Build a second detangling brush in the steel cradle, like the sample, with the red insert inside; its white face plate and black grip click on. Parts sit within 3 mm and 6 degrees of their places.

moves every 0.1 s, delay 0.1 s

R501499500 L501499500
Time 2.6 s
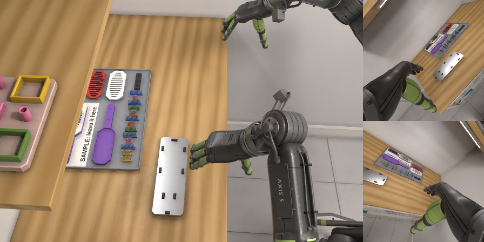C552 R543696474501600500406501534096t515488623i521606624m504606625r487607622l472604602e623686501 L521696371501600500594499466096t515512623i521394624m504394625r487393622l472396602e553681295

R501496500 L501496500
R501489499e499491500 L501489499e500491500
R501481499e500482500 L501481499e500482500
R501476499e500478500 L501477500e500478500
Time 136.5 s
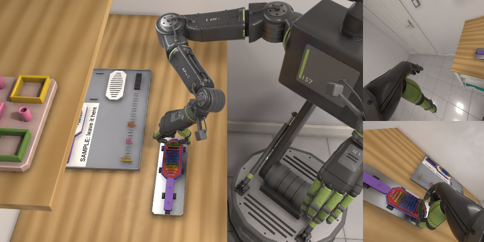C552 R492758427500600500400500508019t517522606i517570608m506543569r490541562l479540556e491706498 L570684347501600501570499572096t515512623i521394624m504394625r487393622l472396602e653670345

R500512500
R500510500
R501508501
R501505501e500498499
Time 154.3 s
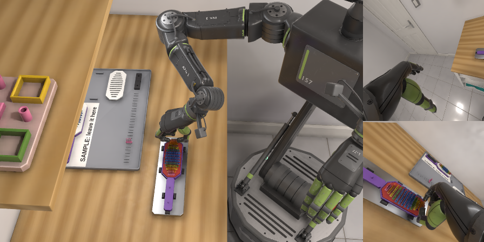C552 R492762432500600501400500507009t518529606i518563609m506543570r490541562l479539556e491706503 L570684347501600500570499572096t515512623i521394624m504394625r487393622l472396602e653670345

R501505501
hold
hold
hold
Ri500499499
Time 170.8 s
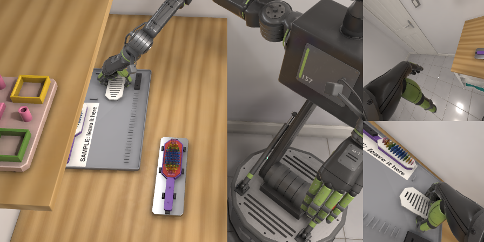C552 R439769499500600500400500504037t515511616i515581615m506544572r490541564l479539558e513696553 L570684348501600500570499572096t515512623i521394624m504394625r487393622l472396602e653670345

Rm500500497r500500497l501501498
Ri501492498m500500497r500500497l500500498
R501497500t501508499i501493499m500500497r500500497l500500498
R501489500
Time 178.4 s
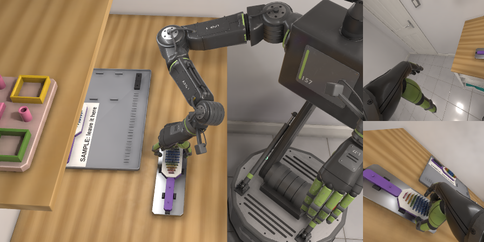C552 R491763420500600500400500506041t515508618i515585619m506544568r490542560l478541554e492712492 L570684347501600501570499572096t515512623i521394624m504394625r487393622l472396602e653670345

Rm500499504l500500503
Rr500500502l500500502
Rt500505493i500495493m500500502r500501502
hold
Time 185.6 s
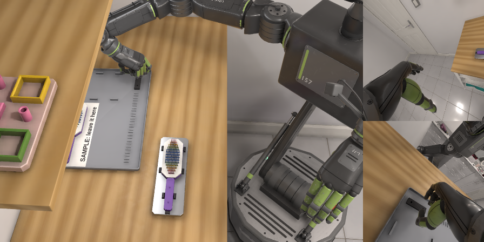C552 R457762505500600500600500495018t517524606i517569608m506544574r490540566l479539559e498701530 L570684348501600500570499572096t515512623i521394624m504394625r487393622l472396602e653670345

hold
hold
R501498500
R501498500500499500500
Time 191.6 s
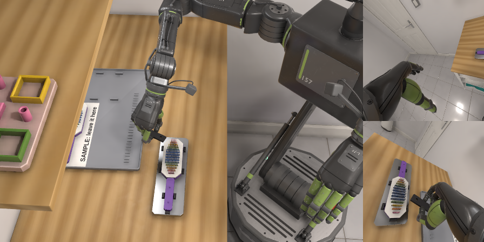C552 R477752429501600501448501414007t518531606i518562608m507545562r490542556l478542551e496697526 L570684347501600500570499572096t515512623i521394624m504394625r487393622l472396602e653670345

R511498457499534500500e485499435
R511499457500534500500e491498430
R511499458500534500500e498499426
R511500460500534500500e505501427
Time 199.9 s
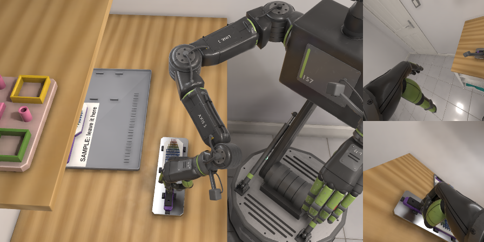C552 R490761389477597500403477507000t521544580i518546624m506543575r490540566l478539560e500702458 L571684347500600500570499572096t515512623i521394624m504394625r487393622l472396602e653670345

R501516501i499504501
R501518502
R499500501501500499500i499504501
Ri499503501
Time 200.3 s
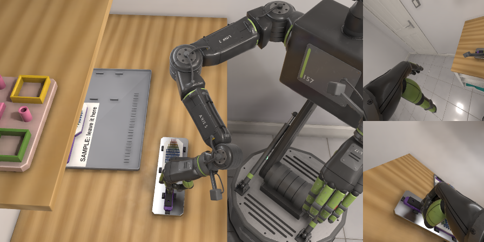C552 R491761389476597500403476507000t521544580i517547624m506543575r490540566l478539560e501703458 L571684348500600500570499572096t515512623i521394624m504394625r487393622l472396602e653670345

Ri499503501
Ri500503501
hold
hold
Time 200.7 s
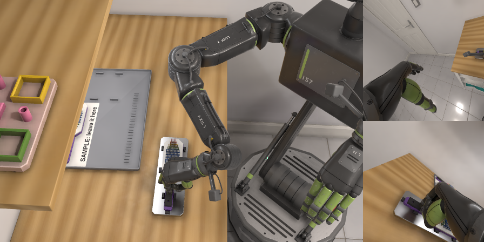C552 R490761389477597501403477507000t521544580i517548624m506543575r490540566l478539560e500702458 L570684347501600501570499572096t515512623i521394624m504394625r487393622l472396602e653670345

R501496502501499499500
R501492502i499502501
R501490502500500499500i499501500
R501491502
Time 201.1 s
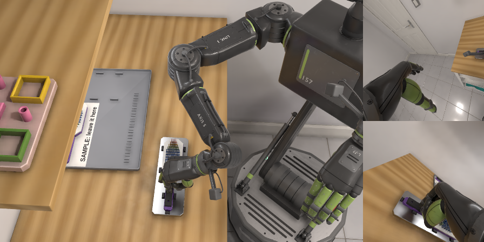C552 R491759389478598502403478506000t521544580i517549625m506543575r490540566l478539560e500702458 L570684347501600501570499572096t515512623i521394624m504394625r487393622l472396602e653670345

R500494501i500499500
Ri500499500
hold
hold
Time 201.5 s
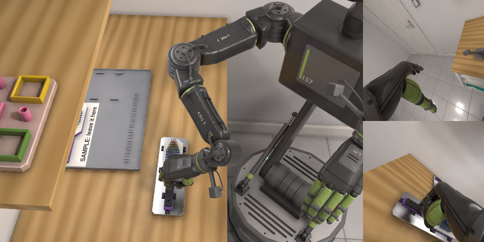C552 R491758389478598502403478506000t521544580i517548625m506543575r490540566l478539560e500701459 L571684347501600501570499572096t515512623i521394624m504394625r487393622l472396602e653670345

R500489501
R500478500
R500467494500500499500
R500460486500500496500e505477492
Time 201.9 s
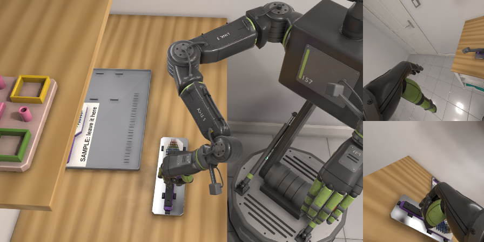C552 R491751389479598502403478506000t521544580i517548624m506543575r490540566l478539560e500699459 L570684347501600501570499572096t515512623i521394624m504394625r487393622l472396602e653670345

R499459475499500493500
R499463467499500490500
R498468466499500489500
R498472469498500491500
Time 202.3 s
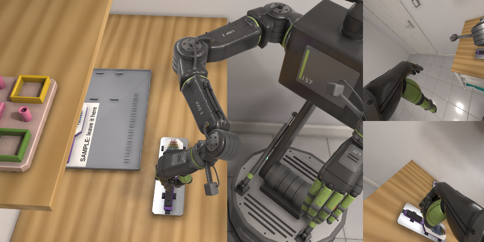C552 R491735376491600501401491506000t521544580i517548624m506543575r490540566l478539560e504690452 L571684347501600501570499572096t515512623i521394624m504394625r487393622l472396602e653670345

R499480478498500494500
R499487487499499496500
R499494495
R500497499499500500500
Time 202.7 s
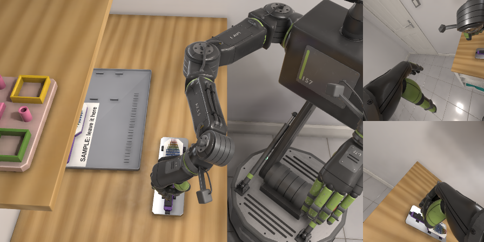C552 R491727367500600500400500506000t521544580i517548624m506543575r490540566l478539560e512686444 L571684347501600501570499572096t515512623i521394624m504394625r487393622l472396602e653670345

hold
R500499502
Ri500501500
Rt500500508i499509503m500500504r500500501
Rt498492529i499525505m499501520r500498513l500498505
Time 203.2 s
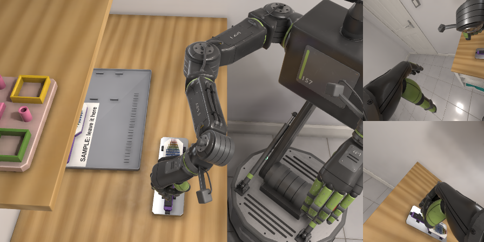C552 R491727367500600500400500506000t521544581i517547624m506543575r490540566l478539560e512686443 L571684347501600501570499572096t515512623i521394624m504394625r487393622l472396602e653670345

Rt496468542i501546502m498522541r499507537l500500526
Rt495449533i503544499m498555544r497544553l497525546
Rt497455514i504533496m499553528r498561540l493560537
Rt498473499i503519495m500535507r499551516l494562514
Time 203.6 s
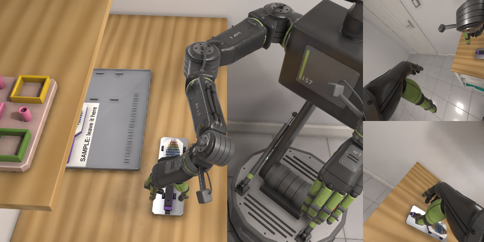C552 R491727367500600500400500506066t516505626i519592628m504579624r488564617l475550601e512686443 L571684347501600501570499572096t515512623i521394624m504394625r487393622l472396602e653670345

Rm500517499l499536497
Rr500513498l501512495
Rl500505497
Rt500499500
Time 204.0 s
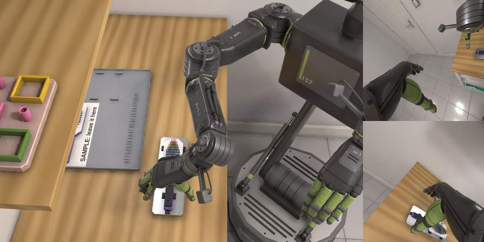C552 R491727367500600500400500506096t515488623i521602625m504605625r488604622l473600604e512686443 L571684347501600501570499572096t515512623i521394624m504394625r487393622l472396602e653670345

hold
hold
hold
hold
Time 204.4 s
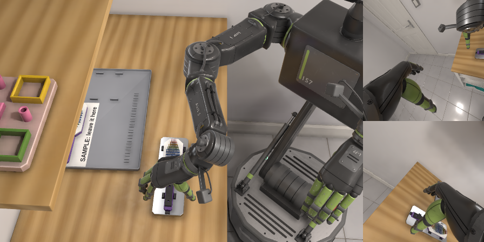C552 R491727367500600500400500506096t515488623i521602625m504606625r488607622l472601604e512686443 L571684347501600501570499572096t515512623i521394624m504394625r487393622l472396602e653670345

hold
hold
hold
hold
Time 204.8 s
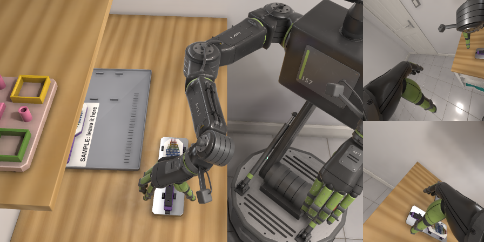C552 R491727367500600500400500506096t515488623i521602625m504606625r488607622l472601604e512686443 L571684347501600501570499572096t515512623i521394624m504394625r487393622l472396602e653670345

hold
hold
hold
hold
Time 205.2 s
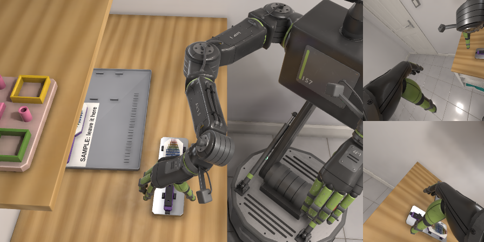C552 R491727367500600500400500506096t515488623i521602625m504606625r488607622l472601604e512686443 L571684347501600501570499572096t515512623i521394624m504394625r487393622l472396602e653670345

done
